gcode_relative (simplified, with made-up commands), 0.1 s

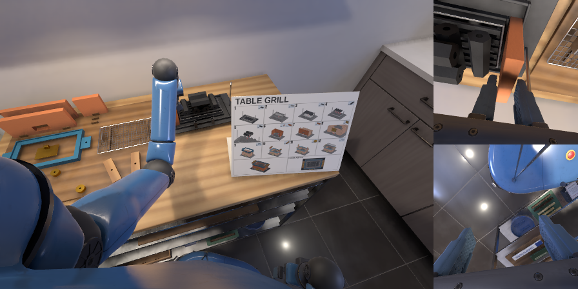R 174 -214 780, 0 0 -100, 0 100 0, 94. L 667 348 987, 39 24 -89, -51 86 0, 27. Base. Camera 101 17 1529, 57 14 -81, 24 -97 0

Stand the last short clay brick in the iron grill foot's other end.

T2 G91 G1 X0.3 Y1.5 Z19.5 A-0.5 B0.1 C2.4 S27.4
